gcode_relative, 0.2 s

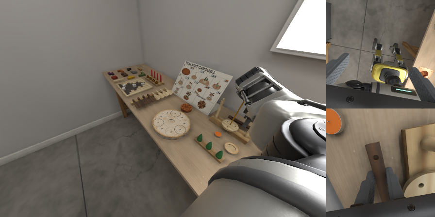R 189 -728 862, 0 0 -100, -5 100 0, 21. L 305 152 1414, 0 0 -100, 0 -100 0, 110. Base. Head -35 40. Camera 110 -49 1371, 63 -44 -64, -57 -82 0

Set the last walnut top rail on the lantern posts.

T1 G91 G1 X0.1 Y-0.4 Z41.4 A-0.1 B0.0 C6.6 S0.3
